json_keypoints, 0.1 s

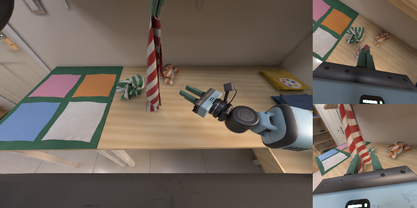R 506 -123 997, 72 69 -8, 69 -72 0, 33. L 565 2 1247, 57 21 -79, 34 -94 0, 2. Base. Head 0 52. Camera 189 0 1306, 62 0 -78, 0 -100 0
{"right": {"points": [419.6, -206.0, 1006.4, 487.8, -104.2, 996.5, 524.3, -142.3, 996.7]}, "left": {"points": [496.8, -23.6, 1342.0, 569.1, -8.3, 1246.8, 561.6, 12.3, 1247.0]}, "base": [0.0, 0.0, 0.000], "head": [0.000, 0.899]}

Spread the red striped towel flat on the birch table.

{"right": {"points": [427.1, -199.5, 1006.4, 495.3, -97.7, 996.5, 531.8, -135.8, 996.7]}, "left": {"points": [496.7, -23.5, 1342.1, 569.2, -8.4, 1247.0, 561.3, 12.9, 1247.1]}}
